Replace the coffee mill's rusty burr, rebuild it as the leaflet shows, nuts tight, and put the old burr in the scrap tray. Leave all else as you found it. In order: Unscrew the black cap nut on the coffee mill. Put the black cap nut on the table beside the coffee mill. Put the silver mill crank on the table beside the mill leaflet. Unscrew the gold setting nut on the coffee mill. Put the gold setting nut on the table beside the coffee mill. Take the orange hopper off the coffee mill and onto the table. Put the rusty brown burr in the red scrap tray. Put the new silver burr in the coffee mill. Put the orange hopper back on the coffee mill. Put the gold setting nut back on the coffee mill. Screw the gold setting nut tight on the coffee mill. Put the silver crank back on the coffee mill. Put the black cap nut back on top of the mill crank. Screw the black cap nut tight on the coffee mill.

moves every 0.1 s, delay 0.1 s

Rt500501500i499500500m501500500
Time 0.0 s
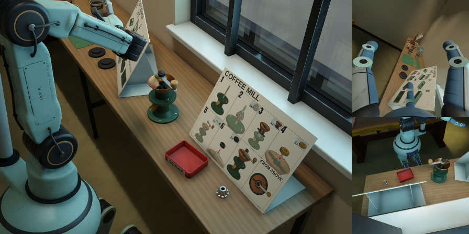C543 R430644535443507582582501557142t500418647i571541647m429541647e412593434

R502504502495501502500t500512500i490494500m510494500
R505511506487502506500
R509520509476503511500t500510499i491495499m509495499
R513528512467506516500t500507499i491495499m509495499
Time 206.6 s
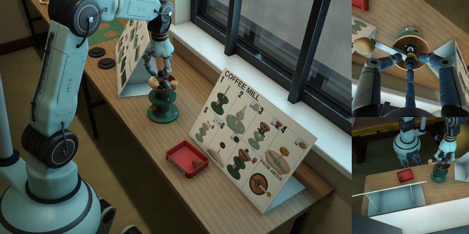C543 R485695527500600500442500582042t500471647i525514646m474515647e436603461

R500500500500447500500
R500500500500448500500
R500500500500449499500
R500500500500448499500
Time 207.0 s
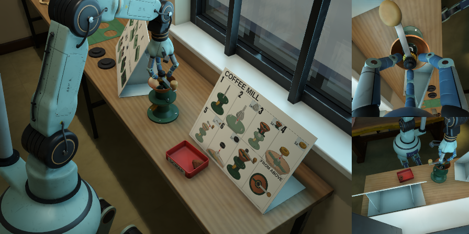C543 R485695527500600501401499517042t500471647i525514646m474515647e436603461

R500500500500449500500
R500500500500456500500
R500500500500465500500t500505500i497498501m505497500
R500500500500480500500
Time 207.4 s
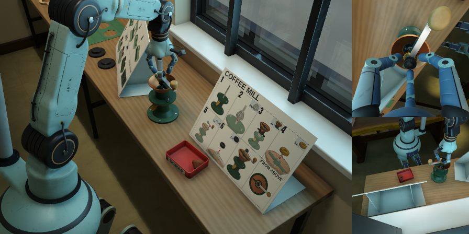C543 R485695527500600501414500449042t500471647i525514646m474514647e436603461

R500500500500493500500t500505500i496498500m505497499
Rt500505500i495497500m505497500
R500500500500501499500t500505500i495497500m505497500
Rt500505500i495498500m504498500
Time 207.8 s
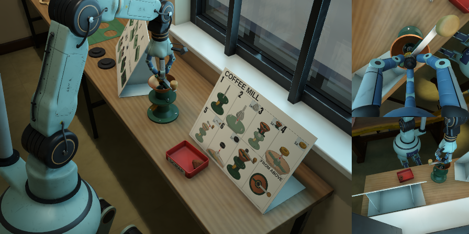C543 R485695527500600500421500439028t500478647i520511647m481511647e436603461

R500500500500501500500t500500499i495497500m505497500
Rt500501499i498499499m502499499
Rt500508497i491495495m509495495
R500500500500504500500t500514495i484491491m516491491
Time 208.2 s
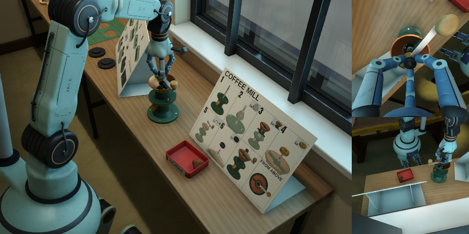C543 R485695527500600500420500440024t500479646i518510647m483510647e436603461

R500500500500523500500t500517492i480489488m521488487
R500500500500543500500i480489488
R500500500500553500500
R500499500500555501500
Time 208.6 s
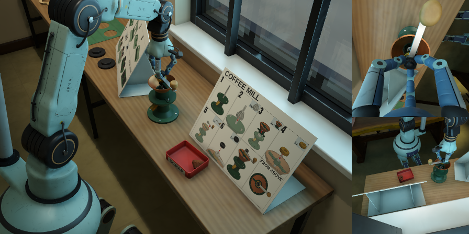C543 R485695527500600500402500479021t500481646i516509646m484510646e436603461

R500499499500555501500m519487488
R500500499500555500500
R499499500500555500500
R499499500500555500500
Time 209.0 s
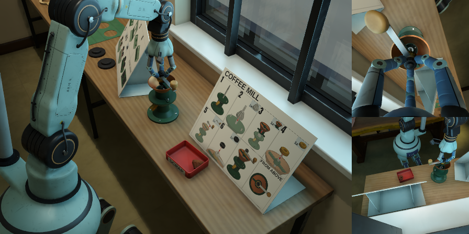C543 R485696527500600500419500559021t500481646i516509646m484509646e436603462

R500500500500554500500
R500499500500555501500
R500499499501554501500
R500500499500556500500
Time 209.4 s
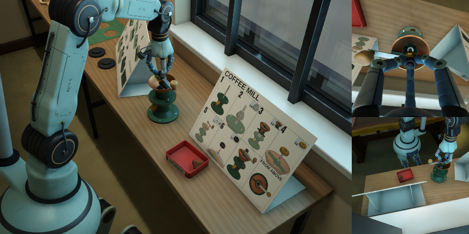C543 R485696527500600500488500599021t500481646i516509646m484509646e436603462

R499499500500556500500
R499499500500554500500
R500499500500555500500
R500499500501554500500
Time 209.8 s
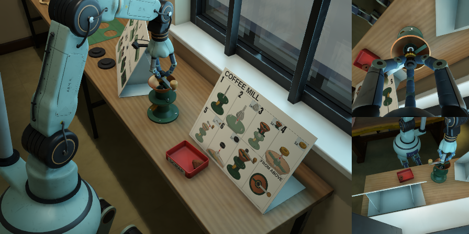C543 R485696527500600500566500575021t500481646i516509646m484509646e436603462

R500499500501555500500
R500499500500555501500
R499500500500554501500
R499500500500554500500
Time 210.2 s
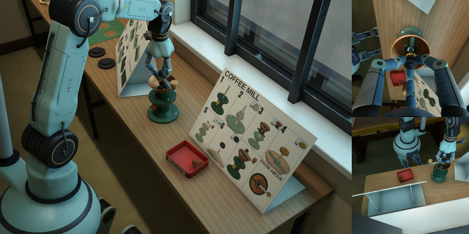C543 R485696527499600500600501502021t500481646i517509646m484510646e436603462

R500499500500555500500
R500499500500556500500
R500500500500555500500i478493488m516483488
R500499500500551500500t500510495i482500493m509482492
